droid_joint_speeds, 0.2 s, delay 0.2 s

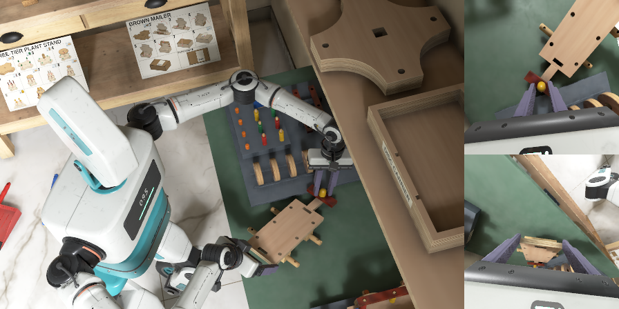R joints 100 29 -109 116 -103 45 -152, 425 31 85, 22 47 -86, -91 42 0, 110. L joints 88 43 -96 61 -74 84 -54, 554 310 49, -10 -22 -97, -93 -32 16, 32. Torso joints 285. Base. Camera 736 -600 1587, -27 52 -81, 95 30 -12

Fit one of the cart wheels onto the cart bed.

[0.00, 0.00, 0.00, 0.00, 0.00, 0.00, 0.00, 0.22, 0.11, 0.11, 0.01, 0.12, -0.01, 0.05, 0.32, 0.28, 0.000, 0.000, 0.000, 0.00]
